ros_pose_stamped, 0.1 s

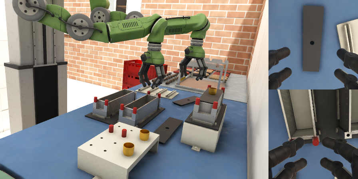R 439 159 111, 1 1 -100, -100 8 -1, 26, tips 18 -21 147, 18 21 147, -18 19 146, -18 -18 146. L 562 377 141, 0 0 -100, -96 28 0, 71, tips 19 44 146, 18 -44 147, -18 -43 147, -18 44 146. Base. Camera 793 -649 325, -46 85 -27, 87 49 8
right_pose: {position: {x: 0.4393, y: 0.1594, z: 0.1111}, orientation: {x: -0.677, y: 0.736, z: -0.001, w: 0.007}}
right_gripper: {position: 0.0260}
right_thumb: {thumb_x: 0.0185, thumb_y: -0.0208, thumb_z: 0.1467}
right_index: {index_x: 0.0184, index_y: 0.0212, index_z: 0.1466}
right_middle: {middle_x: -0.0184, middle_y: 0.0188, middle_z: 0.1457}
right_ring: {ring_x: -0.0184, ring_y: -0.0185, ring_z: 0.1456}
left_pose: {position: {x: 0.5621, y: 0.3769, z: 0.1410}, orientation: {x: -0.598, y: 0.801, z: -0.002, w: 0.001}}
left_gripper: {position: 0.0713}
left_thumb: {thumb_x: 0.0185, thumb_y: 0.0437, thumb_z: 0.1465}
left_index: {index_x: 0.0184, index_y: -0.0436, index_z: 0.1466}
left_middle: {middle_x: -0.0184, middle_y: -0.0435, middle_z: 0.1467}
left_ring: {ring_x: -0.0184, ring_y: 0.0436, ring_z: 0.1464}
base: {forward: 0.0000, left: 0.0000, turn_left: 0.000}

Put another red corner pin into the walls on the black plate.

right_pose: {position: {x: 0.4484, y: 0.1104, z: 0.1237}, orientation: {x: -0.661, y: 0.751, z: 0.000, w: 0.002}}
right_gripper: {position: 0.0284}
right_thumb: {thumb_x: 0.0185, thumb_y: -0.0225, thumb_z: 0.1466}
right_index: {index_x: 0.0184, index_y: 0.0222, index_z: 0.1468}
right_middle: {middle_x: -0.0184, middle_y: 0.0218, middle_z: 0.1463}
right_ring: {ring_x: -0.0184, ring_y: -0.0220, ring_z: 0.1461}
left_pose: {position: {x: 0.5620, y: 0.3765, z: 0.1412}, orientation: {x: -0.598, y: 0.801, z: -0.001, w: 0.002}}
left_gripper: {position: 0.0718}
left_thumb: {thumb_x: 0.0185, thumb_y: 0.0443, thumb_z: 0.1464}
left_ring: {ring_x: -0.0184, ring_y: 0.0437, ring_z: 0.1464}
base: {forward: 0.0001, left: 0.0000, turn_left: 0.000}
